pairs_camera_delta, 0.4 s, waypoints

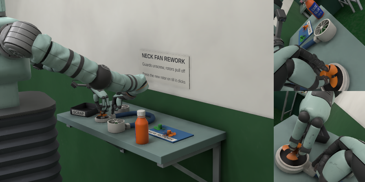R -105 96 1910, -33 92 21, -44 -35 83, 0, tips 18 37 68, 14 41 105, 5 37 62. L -154 89 1891, 6 97 23, -78 -10 62, 7, tips 12 -28 104, 20 -46 106, 4 -48 105. Base. Camera 585, -4 -97 -24

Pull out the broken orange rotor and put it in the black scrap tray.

R: position x=+0 y=+11 z=+2 rotation rx=-0.6 ry=+0.1 rz=-0.1 thumb thumb_x=+0 thumb_y=+0 thumb_z=+0 index index_x=-3 index_y=+15 index_z=+2 middle middle_x=+0 middle_y=+0 middle_z=+0 | L: position x=+1 y=-7 z=+0 rotation rx=-0.1 ry=+0.0 rz=+0.1 grip=-7 thumb thumb_x=+2 thumb_y=-13 thumb_z=-4 index index_x=-2 index_y=+7 index_z=-2 middle middle_x=+0 middle_y=+5 middle_z=-2 | base forward=+0 left=+0 turn_left=+0.0
